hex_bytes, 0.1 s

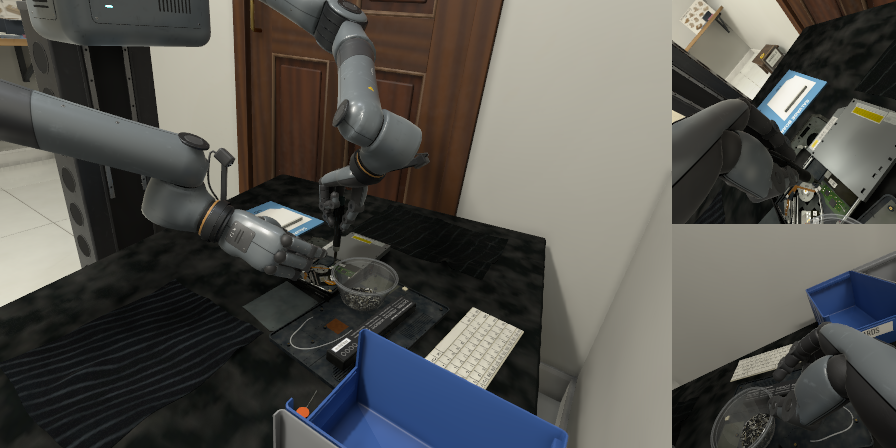R -17 322 556, 72 50 48, 56 -1 -83, 8, tips 16 29 123, 25 64 125, 6 44 75, -13 40 67. L 33 342 716, -8 100 0, 63 5 -78, 7, tips 16 -34 123, 24 -57 124, 6 -59 124, -14 -43 56. Base. Camera 960, 3 44 90, 100 -7 0

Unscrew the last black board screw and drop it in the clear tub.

800800800800800800EB18008008008008008008008008008008008008087F08007E37F2624FFF800800800800800800800800800800800800800800800
